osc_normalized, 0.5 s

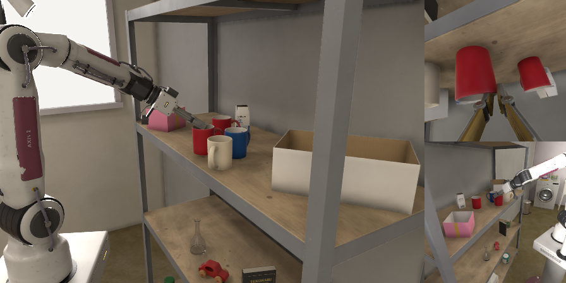R 460 319 1194, 80 18 -57, -21 98 1, 8. Camera 398 -757 1460, 9 95 -29, 100 -10 -1

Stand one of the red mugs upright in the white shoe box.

[0.000, 0.000, 0.096, -0.012, -0.004, -0.001, 1.00]
